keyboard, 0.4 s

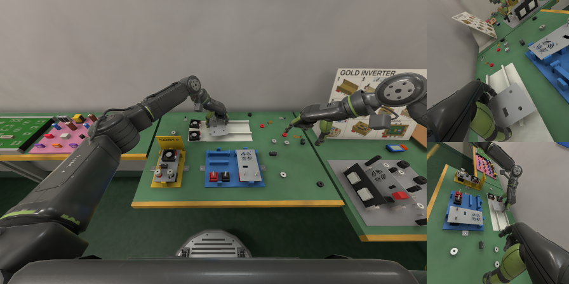R 298 355 322, 0 100 -1, -82 0 57, 58, tips 15 -3 124, 15 97 125, 6 43 74, -9 40 66, -21 39 60. L 18 466 498, 0 100 0, -98 0 -18, 48, tips 15 -3 124, 15 -87 125, 7 -44 70, -10 -40 63, -22 -40 57. Base. Head 0 50. Camera 500, 0 77 64, 100 0 0

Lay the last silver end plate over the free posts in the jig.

R> x1 L> d1 r20 s85 e4 x15
